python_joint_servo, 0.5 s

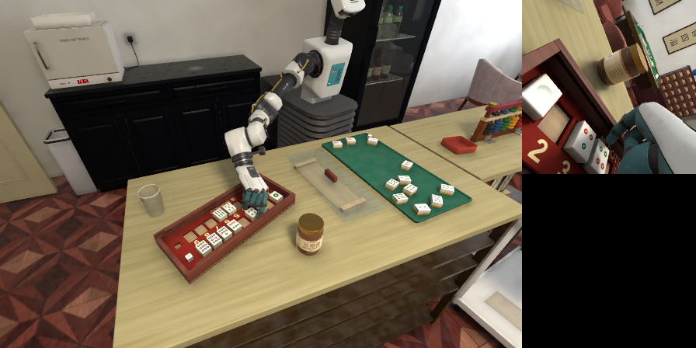R joints 48 59 55 62 -59 -55, 543 -725 37, 20 -37 -91, 96 25 12, 27, tips 15 18 124, 15 75 126, 7 45 63, -10 43 56, -22 42 51. Torso joints 203. Base. Camera 1071 -984 611, -70 39 -60, 50 86 -3
arm.servo_j([0.842, 1.028, 0.955, 1.077, -1.036, -0.954])
arm.gripper.move(0.027)
arm.move_thumb(0.015, 0.018, 0.124)
arm.move_index(0.015, 0.075, 0.126)
arm.move_middle(0.007, 0.045, 0.063)
arm.move_ring(-0.010, 0.043, 0.056)
arm.move_little(-0.022, 0.042, 0.051)
torso.move(0.203)
base.move(0.000, 0.000, 0.000)

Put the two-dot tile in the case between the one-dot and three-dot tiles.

arm.servo_j([0.865, 1.021, 1.109, 1.033, -1.143, -0.864])
arm.gripper.move(0.028)
arm.move_thumb(0.015, 0.017, 0.124)
arm.move_index(0.015, 0.076, 0.126)
arm.move_middle(0.007, 0.044, 0.073)
arm.move_ring(-0.010, 0.041, 0.063)
arm.move_little(-0.022, 0.040, 0.057)
